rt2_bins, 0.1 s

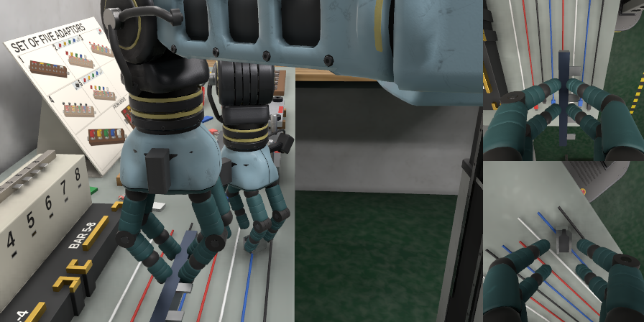R 311 135 37, 0 -1 -100, -77 63 -1, 31, tips 19 -24 131, 19 24 131, -19 24 131, -19 -24 131. L 355 349 135, 0 0 -100, -100 1 0, 5, tips 19 11 130, 19 -10 130, -19 -10 130, -19 11 130. Base. Camera 255 720 392, 10 -92 -39, -100 -10 -2

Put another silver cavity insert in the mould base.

0 128 128 125 128 128 128 184 128 128 128 128 128 128 128 128 128 128 128 128 128 128 128 128 128 128 255 128 128 128 128 128 128 128 128 128 128 128 128 128 128 128
